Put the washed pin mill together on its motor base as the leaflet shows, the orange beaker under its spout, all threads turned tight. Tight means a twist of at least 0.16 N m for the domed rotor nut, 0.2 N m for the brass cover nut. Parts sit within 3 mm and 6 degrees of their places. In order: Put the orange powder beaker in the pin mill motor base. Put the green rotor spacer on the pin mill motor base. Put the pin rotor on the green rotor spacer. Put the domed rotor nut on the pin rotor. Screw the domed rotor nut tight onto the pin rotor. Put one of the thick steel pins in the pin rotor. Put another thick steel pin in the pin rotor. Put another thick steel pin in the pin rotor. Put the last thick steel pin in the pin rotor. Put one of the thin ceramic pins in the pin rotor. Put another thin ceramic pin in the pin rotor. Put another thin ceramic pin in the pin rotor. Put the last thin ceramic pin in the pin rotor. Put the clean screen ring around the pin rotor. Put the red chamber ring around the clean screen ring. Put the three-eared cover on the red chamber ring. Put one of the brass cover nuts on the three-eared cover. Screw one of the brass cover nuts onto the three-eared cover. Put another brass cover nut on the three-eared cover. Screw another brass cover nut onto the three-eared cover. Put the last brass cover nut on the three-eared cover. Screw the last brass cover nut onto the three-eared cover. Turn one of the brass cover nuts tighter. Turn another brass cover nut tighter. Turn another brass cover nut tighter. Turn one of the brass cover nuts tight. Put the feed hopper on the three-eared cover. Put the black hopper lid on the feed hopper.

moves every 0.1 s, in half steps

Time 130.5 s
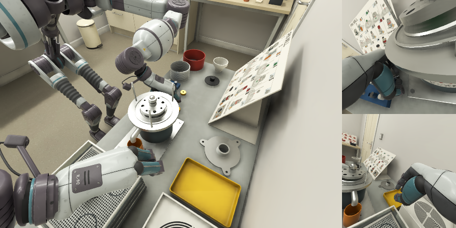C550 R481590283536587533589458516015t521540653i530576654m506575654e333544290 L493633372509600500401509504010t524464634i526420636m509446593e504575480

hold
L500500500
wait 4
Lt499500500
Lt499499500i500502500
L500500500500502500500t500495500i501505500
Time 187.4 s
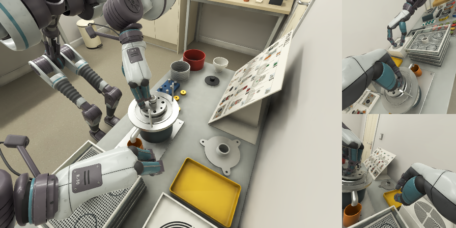C550 R481590283536587533589458516015t521540653i530576654m506575654e333544290 L474589338503600493460508591000t521457653i524429655m509444578e503534474

hold
L500500500500502500500t502488496i502511496
L500500500500504500500t501495499i501505499
L500500500500500500500t500501500i500499500
hold
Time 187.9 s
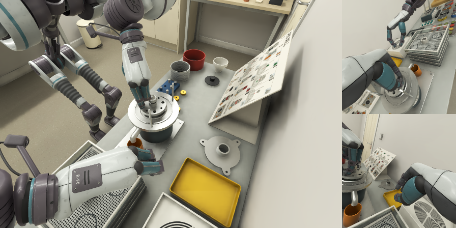C550 R482590283536587533589458516015t521540653i530576654m506575654e333544290 L474589338503600493461508592002t521458653i524427655m509444578e503534474

L500500500t500501500
L500498500500502500500t500501500i500500499
Lt500502500i499498500
L503498501500502500500t500503500i499496500
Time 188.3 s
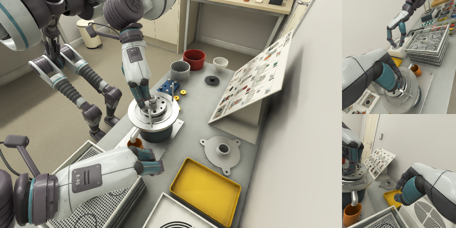C550 R481590283536587533589458516015t521540653i530576654m506575654e333544290 L474589338503600493461508592004t521460653i524427655m509444578e503534474

hold
L500500500t501501500m500500502
Li500499500m500504505
L500488500i500499500m500500507
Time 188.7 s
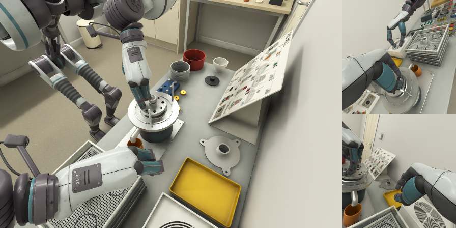C550 R481590283536587533589458516015t521540653i530576654m506575654e333544290 L474589338503600493462508592007t521462653i523423655m509446581e503534475

L501474502t500501500i500498500m500500505
L502460506t500503500i500496500m500497506
L503454518m500500507
L511458545i499498500m500500506e504478544
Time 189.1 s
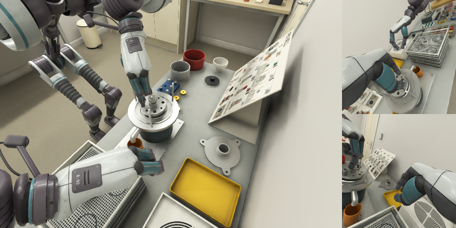C550 R481590283536587533589458516015t521540653i530576654m506575654e333544290 L475582339503600493462508592012t521464653i524419655m509445589e503531477

L518472573500502500500e508480575
L520496589
L520522594m500500501
L519542590501502502500
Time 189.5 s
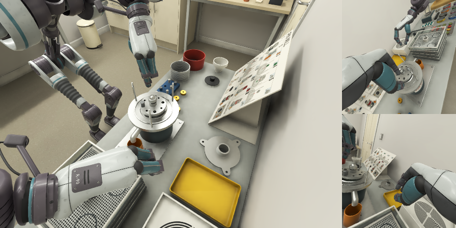C550 R481590284536587533589458516015t521540653i530576654m506575654e333544290 L478580356504600492463509592012t521465653i523419655m509445592e505531494

L517552586e508530595
L516558584500502500500
L515560583500502500500
L515558581500504500500
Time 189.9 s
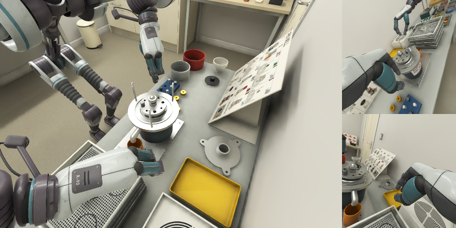C550 R481590283536587533589458516015t521540653i530576654m506575654e333545290 L481590372504600491464509593012t521465653i523419655m509446593e506539514

L516558578e492534584
L515552572e489526581
L512542564e487524571
L509532553e487518557
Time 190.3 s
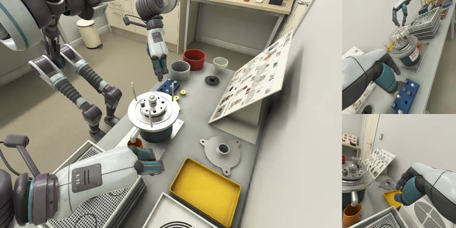C550 R482590283536587533589458516015t521540653i530576654m506575654e333544290 L485601388504600491465510593012t521465653i523419655m509446593e504545531

L507524538
L506510519
hold
hold
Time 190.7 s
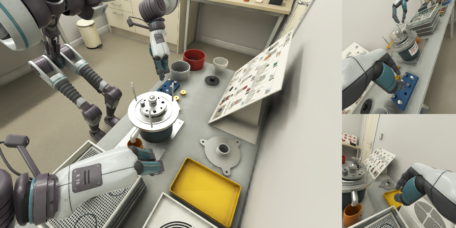C550 R482590283536587533589458516015t521540653i530576654m506575654e333544290 L486606395503600491465509593012t521465653i523419655m509446593e502547536

hold
L498518501
L496536502
L496554502500498500500
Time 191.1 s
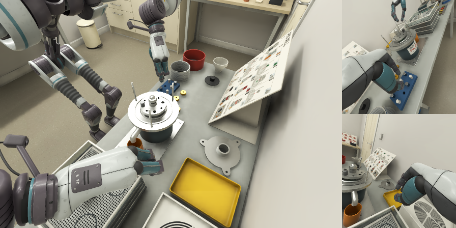C550 R481590283536587533589458516015t521540653i530576654m506575654e333544290 L486609395503600492465509593012t521465653i523419655m509446593e502549536

L496558502498496501500e502528499
L496554502
L498542501
L500530500
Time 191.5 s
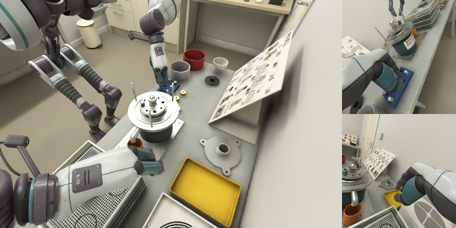C550 R482590283536587533589458516015t521540653i530576654m506575654e333544290 L485619395503600491464509593012t521465653i523419655m509446593e503555536

L500522500t500499500i500502500
L500512500500502500500t500496500i501505500
L500504500500504500500i501505500
L500498500500504500500t500496500i501505500
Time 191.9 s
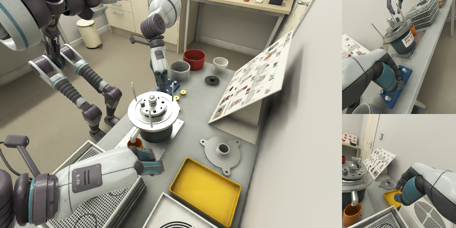C550 R482590283536587533589458516015t521540653i530576654m506575654e333544290 L485623395503600491464509593008t522463653i524422655m509446593e503557536

Lt500496500i501505500
Li500505500
Lt499496500i500505500
Lt500501500i500501500
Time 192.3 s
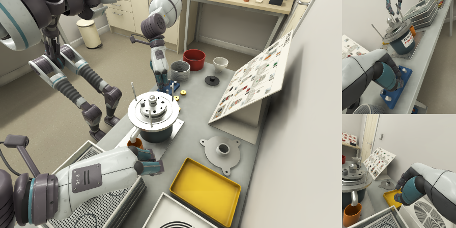C550 R481590283536587533589458516015t521540653i530576654m506575654e333544290 L485623395503600491466509593002t521459653i524427656m509446593e503557536

Lt500496499i501505498m500500499
Lt501492497i502510496m500501496
Lt501487496i502513495
Lm500500496
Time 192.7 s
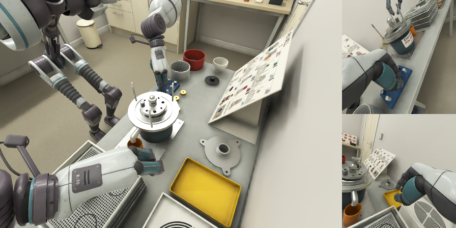C550 R482590283536587533589458516015t521540653i530576654m506575654e333544290 L485623395503600491466509593000t521458653i525429654m509446590e503557536

Lm500500496
Lt502487496m500500496
Lm500500496
hold
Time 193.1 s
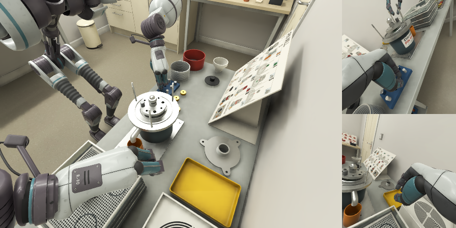C550 R481590283536587533589458516015t521540653i530576654m506575654e333544290 L485623395503600491466509593000t521458653i524429654m509446585e503557536

L500498500m500500496
L500488500
L502476499m500500497
L502460495m500499498e500474496
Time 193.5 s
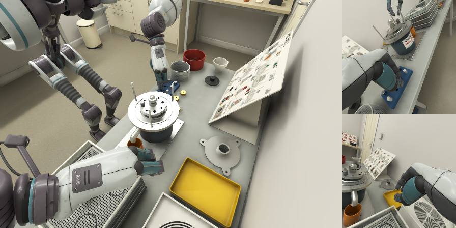C550 R482590283536587533589458516015t521540653i530576654m506575654e333544290 L485621395503600491466509593000t521458653i524429654m509446581e503556536

L502448484e503466488
L501432467500498500500e507462466
L503424451e510456452
L507420439502498499500e511450439
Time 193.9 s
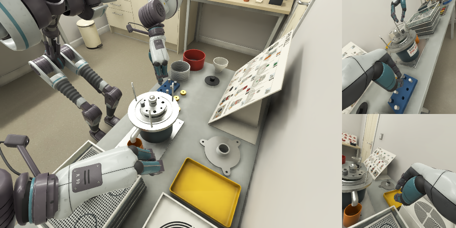C550 R481590283536588533589458516015t521540653i530576654m506575654e333544290 L486607389503600491465509593000t521458653i524429654m509445580e504548530

L508422431502496499500e511456428
Re499502498 L506428428500496500500e509460424
L507432423500496500500e507462423
L509432420e502460423
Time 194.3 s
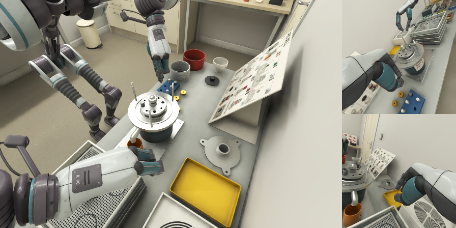C550 R482590283536587533589458516015t521540653i530576654m506575654e333544290 L487591374503600492462509592000t521458653i524429654m509445580e506539515

L509438418499496498500e499462422
L509446414e496468415
L507460410497496499500t503487496m500499499e496480413
L510478411e494490414
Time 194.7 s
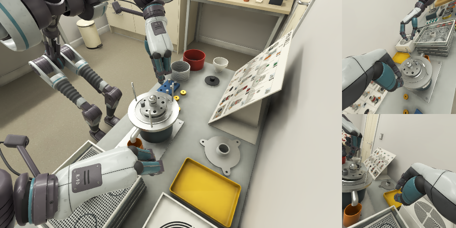C550 R481590283536588533589458516015t521540653i530576654m506575654e333544290 L489581358503600492461509592000t521458653i524429654m509445580e505532497

L509500420499498498500e495500426
L508522442e495508443
L506526463
L503530486
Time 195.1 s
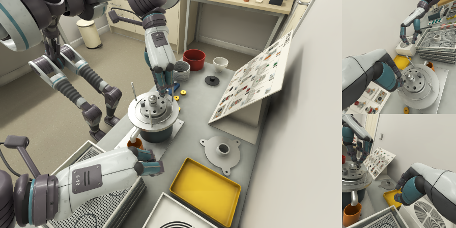C550 R481590283536588533589458516015t521540653i530576654m506575654e333544290 L491583343504600492460508591001t521457653i524429654m509444579e504533484

L500520496
L500514500
L500506500
hold
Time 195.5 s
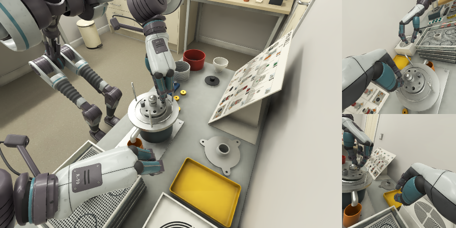C550 R482590284536587533589458516015t521540653i530576654m506575654e333544290 L491585342504600492460509591001t521457653i524429654m509444579e505535483

hold
hold
L499500503
L499502503
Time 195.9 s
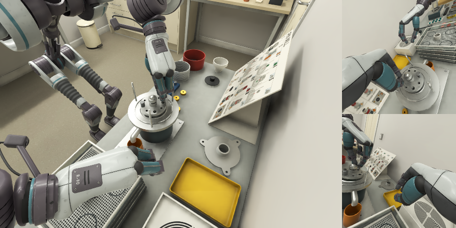C550 R482590283536587533589458516015t521540653i530576654m506575654e333544290 L491586342504600492460509591001t521457653i524429654m509444579e505535483

L498504501
L500506500
L500508500
L500508500
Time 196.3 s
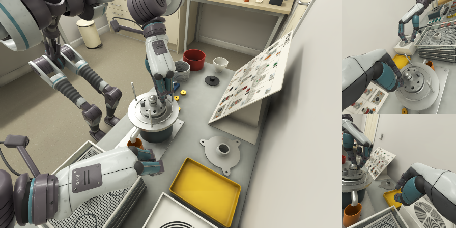C550 R481590283536587533589458516015t521540653i530576654m506575654e333544290 L490587342504600492460509591001t521457653i524429654m509444579e505535483

L500508500
L500508500
L500510500
L500510500
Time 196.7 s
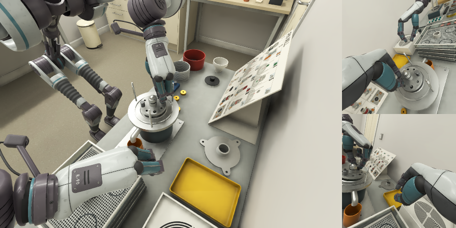C550 R481590283536587533589458516015t521540653i530576654m506575654e333544290 L490588342504600492460509591001t521458653i524429654m509444579e505536483

L500510500
hold
L500500500
hold
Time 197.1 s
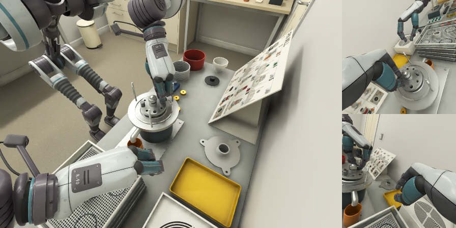C550 R481590283536587533589458516015t521540653i530576654m506575654e333544290 L490589342504600492460509591000t521457652i524429654m509444579e505537483

hold
hold
hold
hold
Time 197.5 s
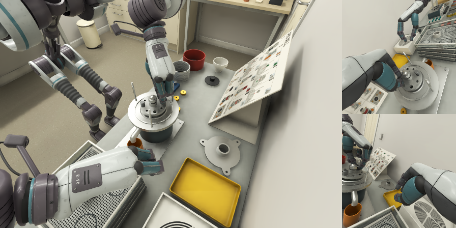C550 R481590283536587533589458516015t521540653i530576654m506575654e333544290 L490589342504600492460509591000t521457652i524429654m509444579e505537483

L500500500500502500500t503489497i502510497
L500500500500504500500t501495499i500504499
L500500500500500500500t500501500i499500500
Li500500499
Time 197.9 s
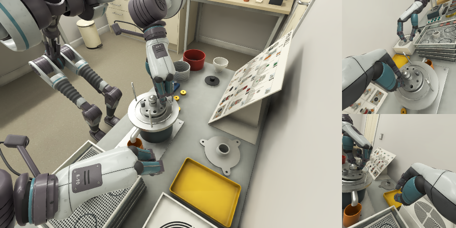C550 R482590283536587533589458516015t521540653i530576654m506575654e333544290 L490589342504600492460509591002t521458653i524427655m509444579e505537483

L500500500t500501500i500500499
L500500500500502500500t500501500i500499500
L500498500t500502500i500498500
L500498500500502500500
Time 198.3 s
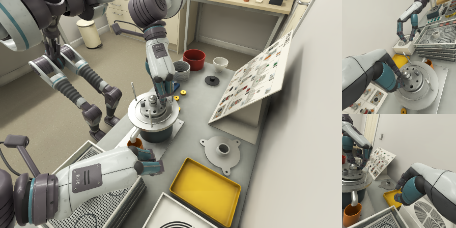C550 R482590283536587533589458516015t521540653i530576654m506575654e333544290 L490589342504600492461509592005t521460653i524426654m509444579e505537484

Lt500501500
Lt500499500
Lt500501500i499498500
Lt500501500
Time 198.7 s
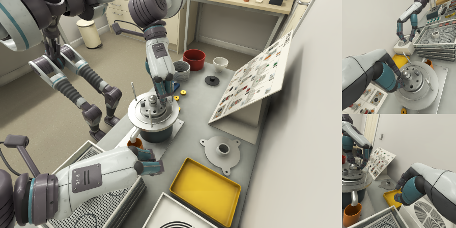C550 R481590283536587533589458516015t521540653i530576654m506575654e333544290 L490589342504600492461509592006t521461653i524424654m509444579e505537484

Lt500501500i500499500
Li500498500m500500502
Lt500501500m500502505
Li499498500m500502509
Lm500501505
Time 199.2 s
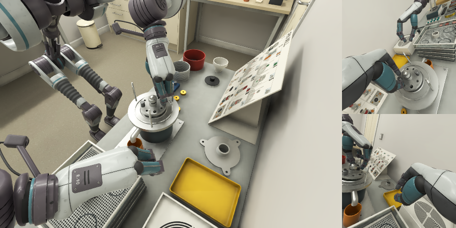C550 R481590283536587533589458516015t521540653i530576654m506575654e333544290 L490589342504600492461509592008t521462653i523422654m509446584e505537484

Re500494500 L500498500t500501501i500499501m500500503
L500486500m500500503
L500470500t501503500i500498500
L501454506501498502500t500502500m500500503
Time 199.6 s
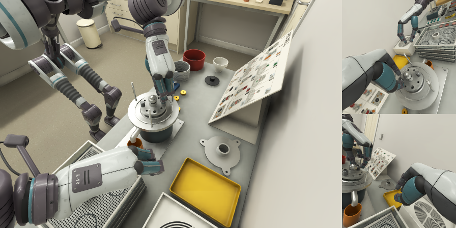C550 R482590283536587533589458516015t521540653i530576654m506575654e333544290 L490587342504600492461509592009t521463654i523420655m509446588e505535484

L503436512500492500500t500502500m500500503e494466507
L506434525500480500500m500500503e492452517
L507444543500468500500
L511464556500462500500
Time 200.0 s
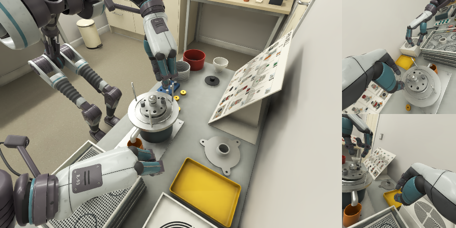C550 R482590283536587533589458516015t521540653i530576654m506575654e333544290 L491575346505600492452509587012t521465653i523419655m509446592e503527487

L514480564500462500500
L514500564500462500500e497480534
L514514564502460499500e497482529
L512524560503460501500e499490522
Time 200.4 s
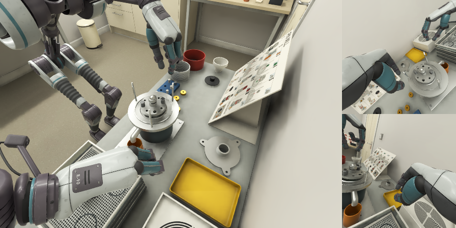C550 R482590284536587533589458516015t521540653i530576654m506575654e333544290 L494572361507599493427510568012t521465653i523419655m509446592e503523495

L512530558503460501500e500494520
L513540555502462499500
L511542552502462499500
L510546550502460499500
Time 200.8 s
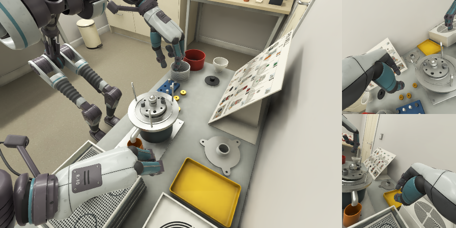C550 R481590283536587533589458516015t521540653i530576654m506575654e333544290 L497579373508600495411510545012t521465653i523419655m509446592e503523498

L510546550503460501500
L510548548503460501500e502508495
L510548548502460499500e503508497
L508548549502462499500e501510493
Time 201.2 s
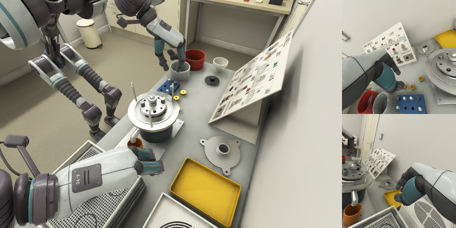C550 R482590283536587533589458516015t521540653i530576654m506575654e333544290 L499587382508600497403509521012t521465653i523419655m509446592e504526499

L510548550503462501500e503520492
L510546550503460501500e504520494
Re499496503 L508546551502460499500e501504491
L507546551502464499500e497486497
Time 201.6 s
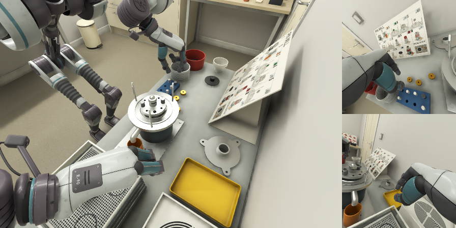C550 R481590283536588533589458516015t521540653i530576654m506575654e333544290 L501598394509600500401509490012t521465653i523419655m509446592e505529499

L508538551502470499500e493470503
L508534549503480501500e492470512
L508522540503488501500e496480521
L504512524
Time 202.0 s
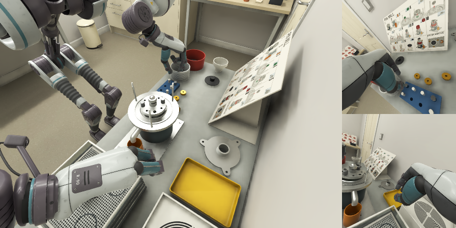C550 R481590283536587533589458516015t521540653i530576654m506575654e333544290 L503605403509600501404509474012t521465653i523419655m509446592e503524501

hold
L500500500
hold
L500504500
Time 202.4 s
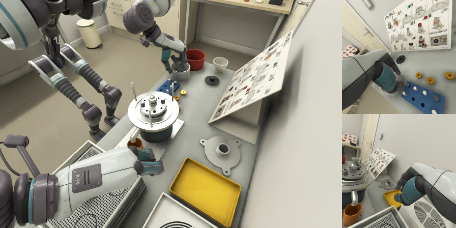C550 R481590283536587533589458516015t521540653i530576654m506575654e333544290 L503605405509600502404509474012t521465653i523419655m509446592e503524502

L500518500
L498536501500498500500
L497552499500496500500
L497560499e507532480
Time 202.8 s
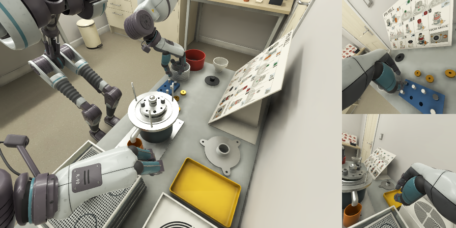C550 R481590283536587533589458516015t521540653i530576654m506575654e333544290 L503612405508600502404509472012t521465653i523419655m509446592e504528500

L497554499e505522487
L498542501
L498528501
L500518500t500497500i500501500
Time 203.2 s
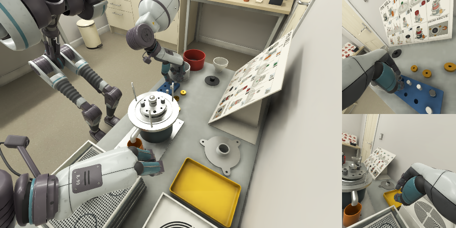C550 R482590283536587533589458516015t521540653i530576654m506575654e333544290 L502621404509600503404509472012t521465653i523419655m509446592e505532498

L501512502500502500500t500494500i500504500
L500504500500504500500
L500500500t500495500i500504500
Lt500495500i501504500
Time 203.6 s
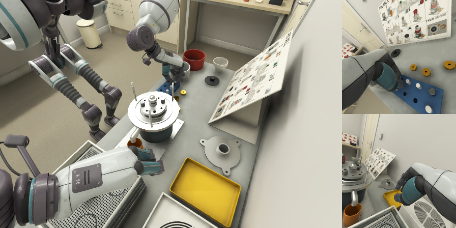C550 R482590283536587533589458516015t521540653i530576654m506575654e333544290 L502623405509600502404509474004t521459653i523423655m509446592e506533498

Lt500495500i501504500
Lt500495500i500499500
Lt500497499i500503499
Lt501493497i501509497m500500497
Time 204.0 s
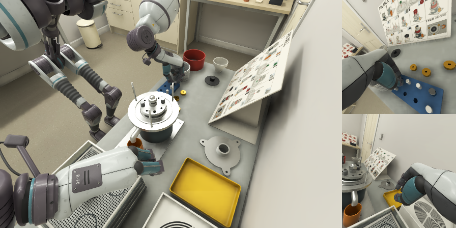C550 R481590283536587533589458516015t521540653i530576654m506575654e333544290 L502623405509600502404509474001t521456654i524423655m509446592e506533498

L500498500t501488495i502515495m500501496
L500486500m500500496
L499472498i502513496m500500496
L496454486m500500496e494470496
